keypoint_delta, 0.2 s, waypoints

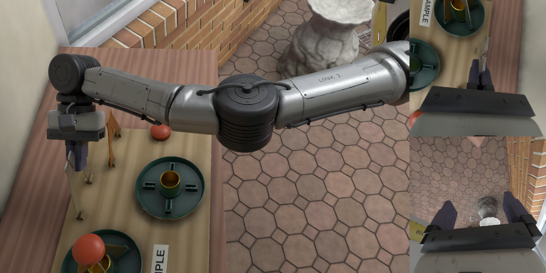R 131 459 887, -3 100 -2, -73 -1 68, 94. L -226 601 358, -2 72 -70, -100 0 3, 2. Base. Camera 1496, 3 81 58, 100 -4 0

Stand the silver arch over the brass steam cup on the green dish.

R500500500 L531478503505500500496500500 B500500500
